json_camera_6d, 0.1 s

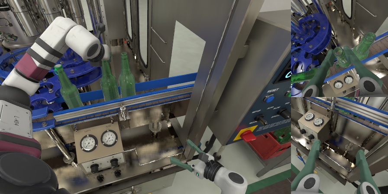R 153 230 647, -65 -27 71, 74 -46 49, 100. L -171 -156 623, -2 -5 100, 100 -2 2, 24. Head 29 43. Camera 1591, 0 -73 -68
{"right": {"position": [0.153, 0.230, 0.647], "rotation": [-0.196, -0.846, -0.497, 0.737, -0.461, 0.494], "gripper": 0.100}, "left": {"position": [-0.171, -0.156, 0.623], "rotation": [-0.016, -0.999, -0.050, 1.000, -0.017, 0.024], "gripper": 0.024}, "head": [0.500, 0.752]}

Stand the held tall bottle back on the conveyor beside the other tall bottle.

{"right": {"position": [0.152, 0.229, 0.647], "rotation": [-0.195, -0.846, -0.496, 0.738, -0.460, 0.494], "gripper": 0.100}, "left": {"position": [-0.171, -0.157, 0.622], "rotation": [-0.016, -0.998, -0.053, 1.000, -0.018, 0.023], "gripper": 0.000}, "head": [0.501, 0.751]}
